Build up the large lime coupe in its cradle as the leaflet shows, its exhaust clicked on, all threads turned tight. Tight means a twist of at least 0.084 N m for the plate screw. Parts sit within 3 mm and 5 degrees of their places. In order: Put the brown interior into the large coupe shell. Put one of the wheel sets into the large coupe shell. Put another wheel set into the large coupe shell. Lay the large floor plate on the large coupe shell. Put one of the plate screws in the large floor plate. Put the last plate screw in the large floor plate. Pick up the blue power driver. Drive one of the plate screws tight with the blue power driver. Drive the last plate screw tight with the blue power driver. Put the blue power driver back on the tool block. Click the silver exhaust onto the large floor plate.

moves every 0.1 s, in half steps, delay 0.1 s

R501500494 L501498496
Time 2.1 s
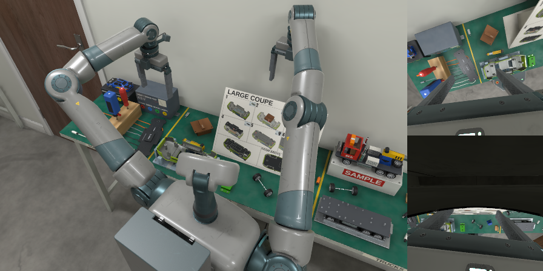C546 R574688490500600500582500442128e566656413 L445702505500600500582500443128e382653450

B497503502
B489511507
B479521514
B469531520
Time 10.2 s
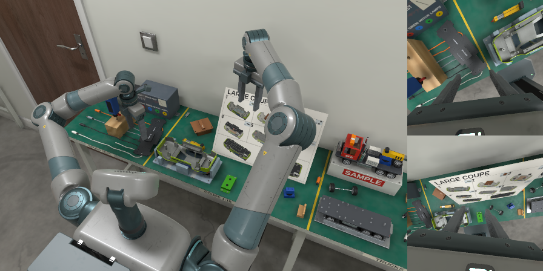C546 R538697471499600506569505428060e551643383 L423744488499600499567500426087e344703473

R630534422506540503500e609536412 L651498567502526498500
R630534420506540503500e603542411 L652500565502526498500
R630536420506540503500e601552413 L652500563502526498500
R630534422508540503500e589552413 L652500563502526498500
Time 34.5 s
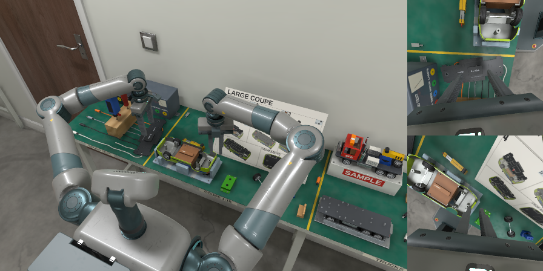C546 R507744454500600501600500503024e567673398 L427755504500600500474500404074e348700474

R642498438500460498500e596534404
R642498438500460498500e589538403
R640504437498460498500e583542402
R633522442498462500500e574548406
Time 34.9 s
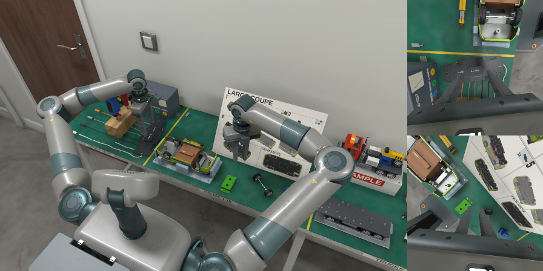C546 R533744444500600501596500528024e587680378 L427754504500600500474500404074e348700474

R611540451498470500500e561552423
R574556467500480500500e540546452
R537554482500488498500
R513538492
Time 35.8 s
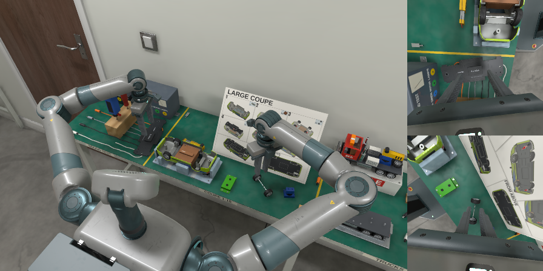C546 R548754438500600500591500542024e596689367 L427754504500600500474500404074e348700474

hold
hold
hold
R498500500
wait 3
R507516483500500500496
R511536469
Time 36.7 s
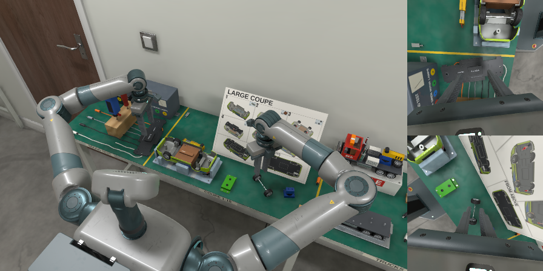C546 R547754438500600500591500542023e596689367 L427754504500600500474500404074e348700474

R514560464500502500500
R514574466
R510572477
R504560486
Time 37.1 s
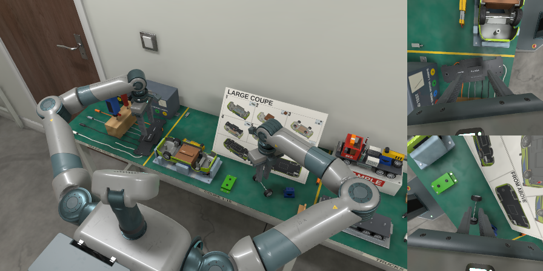C546 R549762433500600500591500541020e599693364 L427754504500600500474500404074e348700474

R501536494
hold
hold
hold
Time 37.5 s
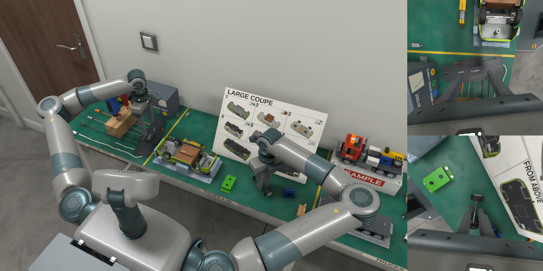C546 R550770432500600500591500541020e600698363 L427754504500600500474500404074e348700474

hold
R498500498500500500480
hold
hold
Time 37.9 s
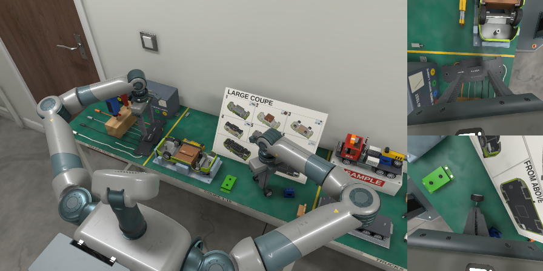C546 R550770432500600500591500541002e600698363 L427754504500600500474500404074e348700474

hold
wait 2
R498474500e496482501
R493448503500504502500
R467418515500514500500
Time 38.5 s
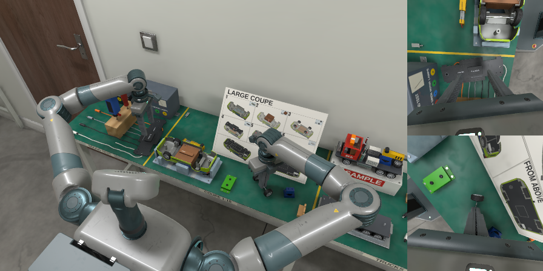C546 R550767432500600500591500541001e600696363 L427755504500600500474500404074e348700474

R439404527500526500500
R411396538500534500500e446428570
R398396544498542500500e435420579
R385402548500546500500e422418585
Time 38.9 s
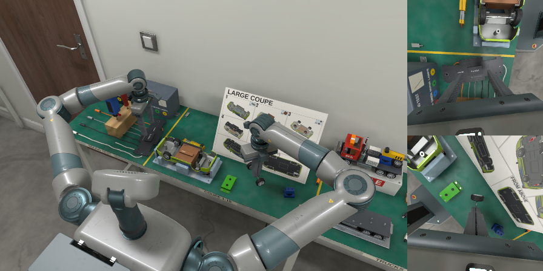C546 R538752437500600500597500525001e593685372 L427755504500600500474500404074e348700474

R378414551500552500500e413424589
R369440556500554500500e406436594
R363464559500556500500e397448599
R357484560500558500500e391458598
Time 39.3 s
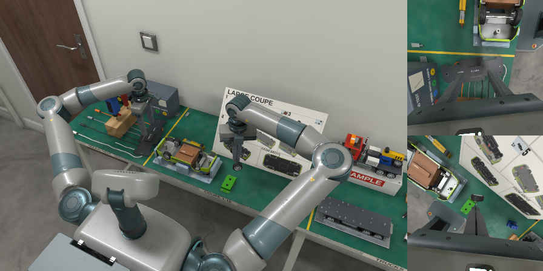C546 R520741445500600500600500500001e582675383 L427754504500600500474500404074e348700474

R354494562502560502500e385466595
R361508559502558502500e386476589
R372524554502552502500
R411544536502536500500
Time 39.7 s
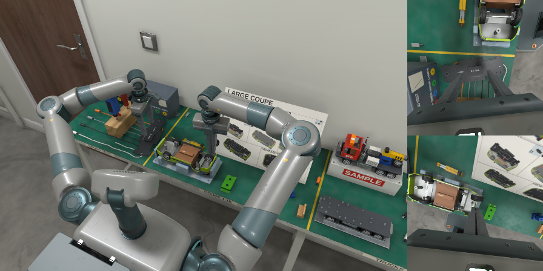C546 R497740455500600499595500468001e563669398 L427755505500600500474500404074e348700474

R450556520502522500500
R483544505
R496526499
hold
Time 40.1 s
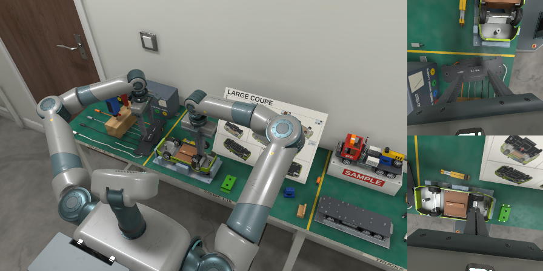C546 R488749459500600500589500455001e554671406 L427755505500600500474500404074e348700474

hold
hold
hold
R503498496
hold
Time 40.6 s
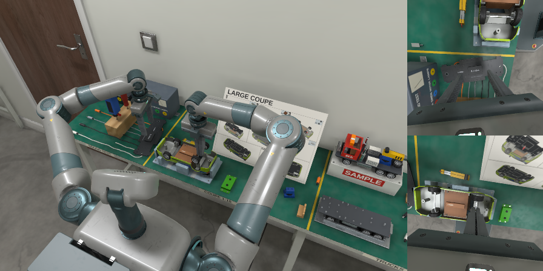C546 R488749459500600500590500455001e554671406 L427755504500600500474500404074e348700474

hold
hold
R500508498
R501518496
R501528496
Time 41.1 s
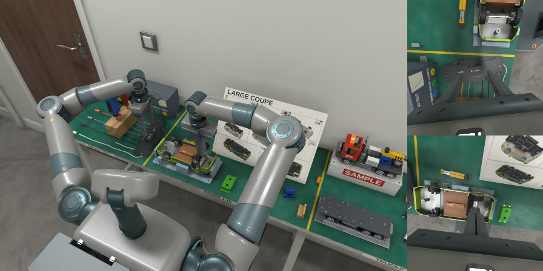C546 R488749459500600500590500455001e554671406 L427755504500600500474500404074e348700474

R501530496
R500530498
R500530498e501514508
R500528498e499514508
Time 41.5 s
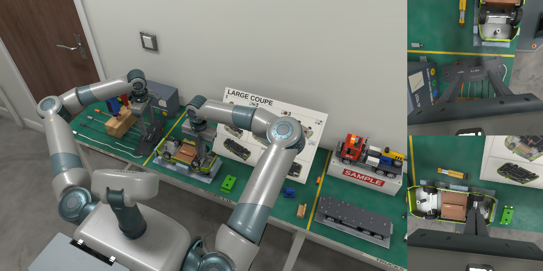C546 R488755459500600500590500455001e555674408 L427755504500600500474500404074e348700474

R501526496e499512506
hold
hold
hold
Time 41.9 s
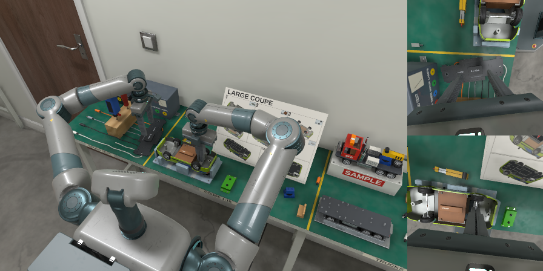C546 R488759459500600500590500455001e555675408 L427755504500600500474500404074e348700474

R500500498
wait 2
L500516498500500500506
L498538498
L498562500
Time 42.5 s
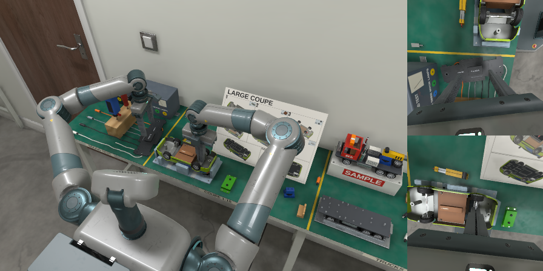C546 R488759459500600500590500455001e555675408 L427756504500600500474500404080e348700474

L498572500
L498566498e499526504
L498550498e498516502
L500528498
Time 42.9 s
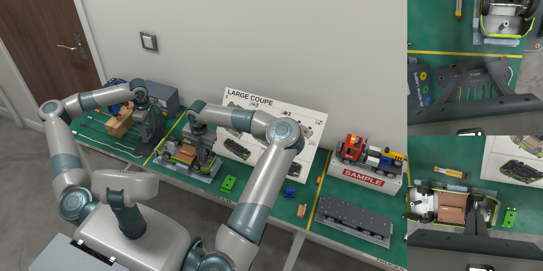C546 R488759459500600500589500455001e555675408 L427768505500600500474500404080e347705475

hold
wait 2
L501498496
hold
L500498498500500500470
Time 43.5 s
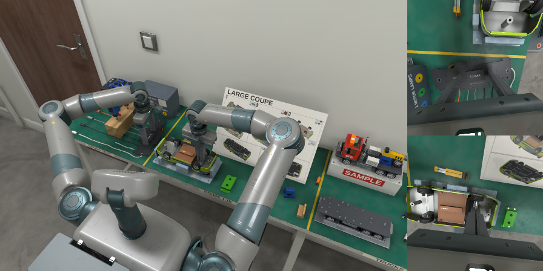C546 R488759459500600500589500455001e555675408 L427769505500600500474500404080e347706475

hold
hold
hold
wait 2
R500500498500500500523
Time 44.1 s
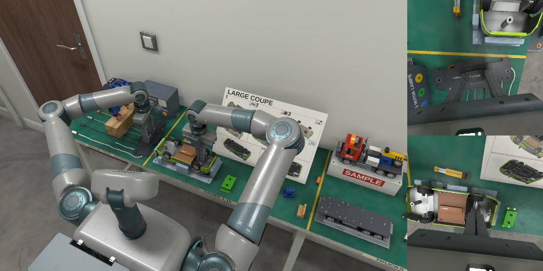C546 R488759459500600500589500455001e555675408 L426770505500600500474500404055e347706475

hold
hold
hold
R503486496 L501484496
R503466496 L501460496
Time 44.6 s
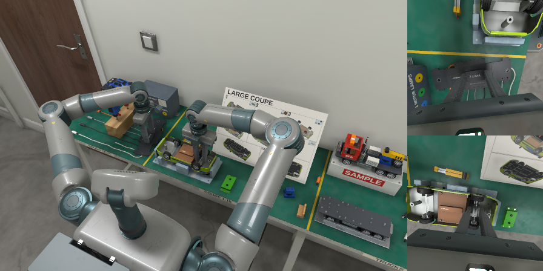C546 R488759459500600500589500455024e555675408 L426770505500600500474500404055e347706475

R503444496 L502422498
R501428496 L500386498
R516430486 L502358498500498502500
R546444469 L501344496e525432496
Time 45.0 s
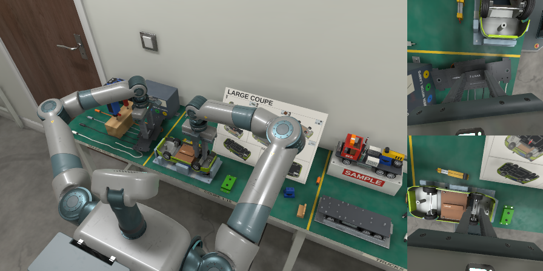C546 R488751459500600500590500455024e555671406 L426757505501600500474500404055e348700474

R579464450e566486440 L516346488500486502500e537426498
R604480434e587494423 L543360472500466500500e551424500
R616492423e597504412 L572392457502446500500e568430507
R620500420e598512406 L594436444500434502500e577442510
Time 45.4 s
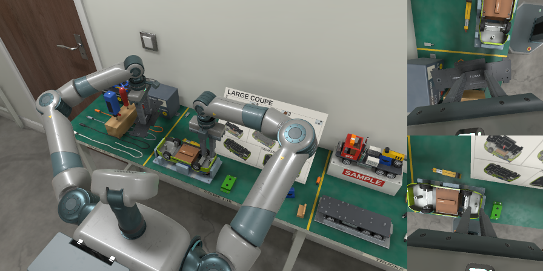C546 R500745451500600501590500455024e567669394 L430734503500600500484500401055e355688474

R604522430e585526423 L605470438500426500500
R575560449e564540452 L610490435500424500500
R543584470e541548484 L610496435500420500500
R519586485e521546505 L608500434500420500500
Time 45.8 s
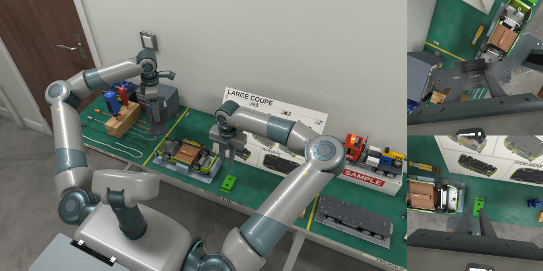C546 R516750441500600501590501455024e580674384 L447728493499600500524500403055e368680476

R507564493e510536512 L608506434500420498500
R501536496e504522511 L610514435500420498500
Re501512508 L608534434500420498500
L605556436500420500500
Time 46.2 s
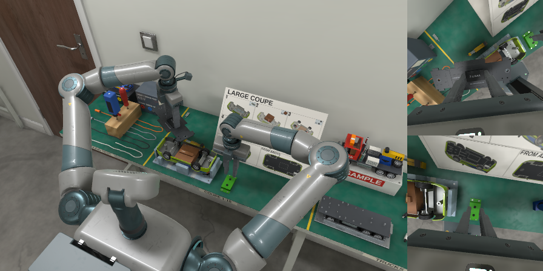C546 R518760440500600500589500455024e581678385 L462729485499600500560501420055e379675476

L590570446500430500500
L566572458500448498500
L539556474500468498500
L518532487
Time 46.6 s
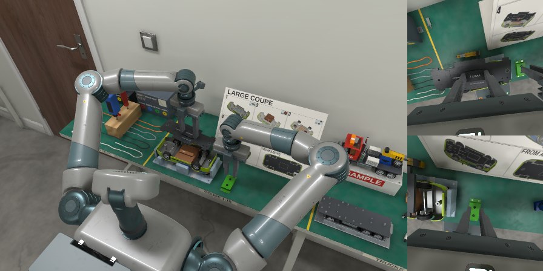C546 R518760440500600500589500455024e581678386 L478739476499600500586501450055e393674477

hold
hold
hold
hold
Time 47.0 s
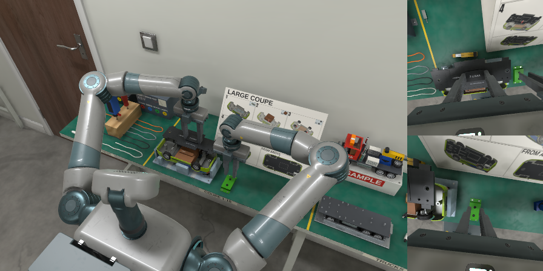C546 R518760440500600500589500455024e581678385 L480743475500600500590500455055e395676477

L498498498
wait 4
L498498500
hold
hold
L487502482
L477508464
L470520449
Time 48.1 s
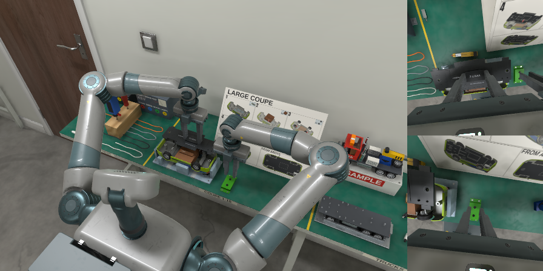C546 R518760440500600500589500455024e581678385 L479744473500600500590500455055e394676477

L468532446e479506503
L478538460e487510504
L487538478
L495532491
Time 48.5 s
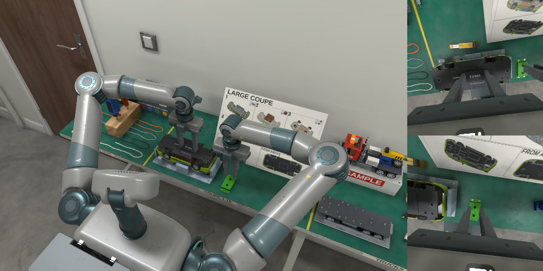C546 R518760440500600500589500455024e581678385 L475749466500600501589500455055e391676478

L499524496
L498514498
hold
hold
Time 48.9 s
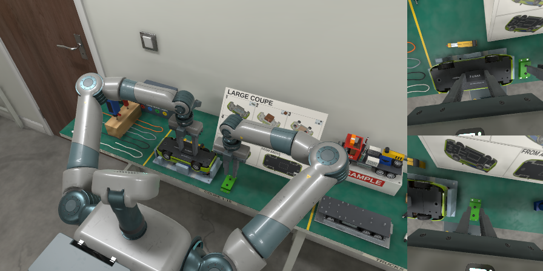C546 R518760440500600500589500455024e581678385 L475752466500600501590500455055e391678478

hold
hold
L498504498
hold
hold
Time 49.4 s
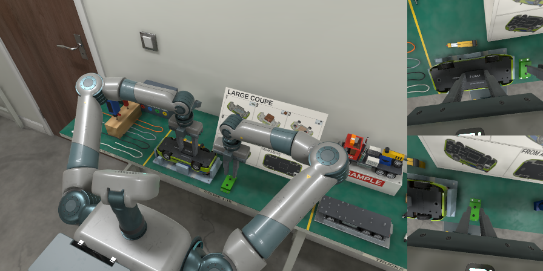C546 R518760440500600500589500455024e581678385 L475753466500600501590500455055e391678478

L498500498
L498496498
L499494496
hold
hold
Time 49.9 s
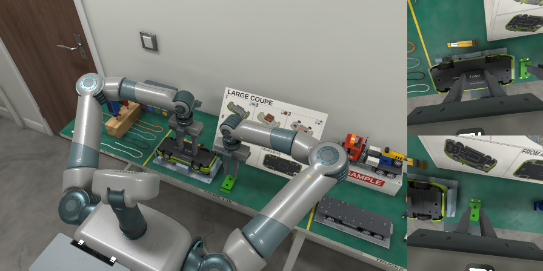C546 R518760440500600500589500455024e581678385 L475753466500600500590500455055e391678478

L499496496
L498502498
L498506498
hold
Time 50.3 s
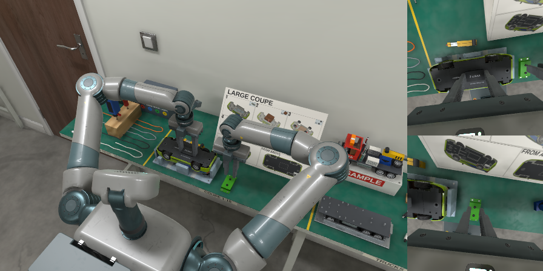C546 R518760440500600500589500455024e581678385 L475753465500600500589500455055e391678478

hold
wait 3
R498522500500498500496
R498542500
R498554498
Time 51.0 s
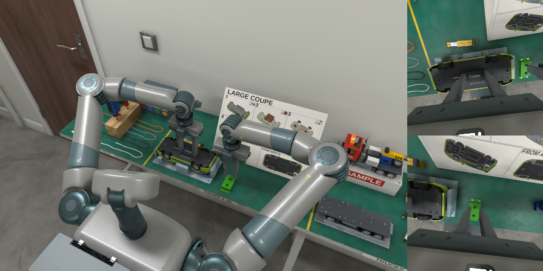C546 R518761440500600500590500456020e581678386 L475753465500600500590500455055e391678478

R498546498
R498528498
hold
hold
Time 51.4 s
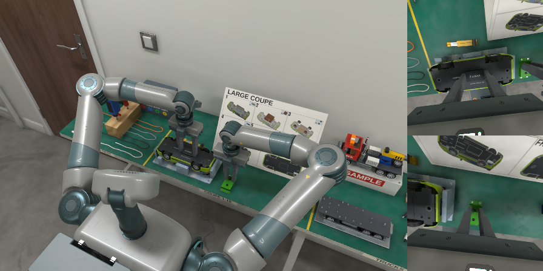C546 R518769440500600500590500456020e582683388 L475753465499600500590500455055e391678478

hold
R500500498500500500486
hold
hold
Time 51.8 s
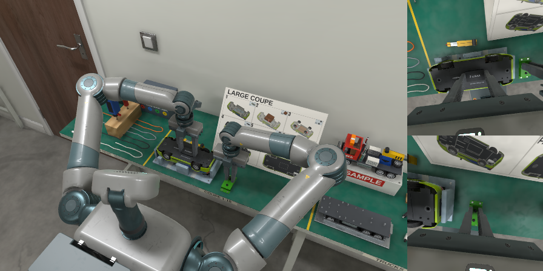C546 R518769440500600500590500456008e582683388 L475753465500600500590500455055e391678478

hold
hold
hold
L498502498500500500515
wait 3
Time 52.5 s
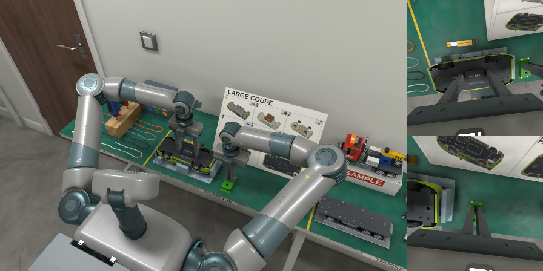C546 R518769440500600500590500456008e582683388 L475753465499600500590500455070e391678479

R500488500e496490499 L500484500
R500466500 L500462500
R498434500 L487436508
R498402498 L465414519
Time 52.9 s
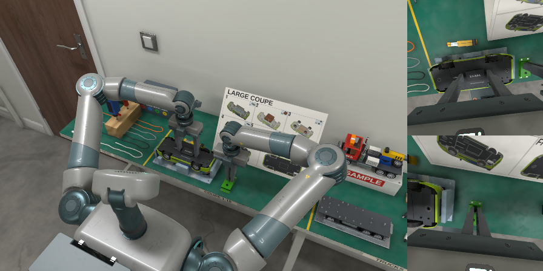C546 R518768440500600500590500456008e582682387 L475752466499600500590500455070e391678478

R494380501e485442479 L442404535e436468482
R481368507e474436488 L419398550500498500500
R454382521e451438514 L407398560
R420414542e429452549 L400400565
